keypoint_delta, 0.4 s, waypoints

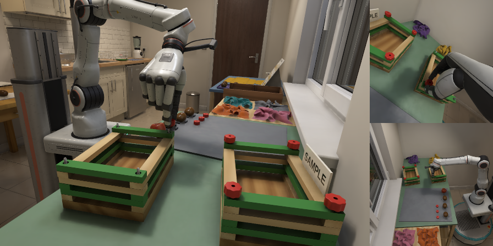R -34 198 620, 0 100 0, -26 0 -97, 9, tips 22 46 176, 22 89 178, 9 64 89, -15 61 79, -31 59 73. Base. Camera 347, 1 32 95, 100 -4 0

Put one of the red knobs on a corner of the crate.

R499506498499500493503500511t501512496i502488497m500499501r500500500l501500501 B500501500
